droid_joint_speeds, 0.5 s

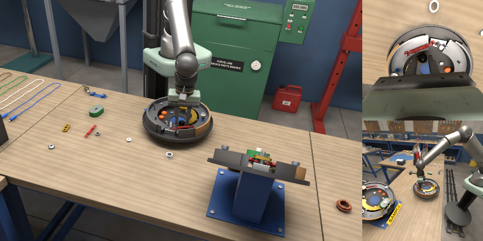R joints 43 46 17 85 -16 51 15, 547 -311 879, 0 0 -100, -59 -81 0, 29. Torso joints 511. Base. Camera 1275 -892 1507, -65 51 -56, 58 81 7

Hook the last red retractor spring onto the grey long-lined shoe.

[0.12, -0.05, -0.01, -0.02, 0.03, 0.06, -0.10, 0.74, 0.000, 0.000, 0.000, 0.000]
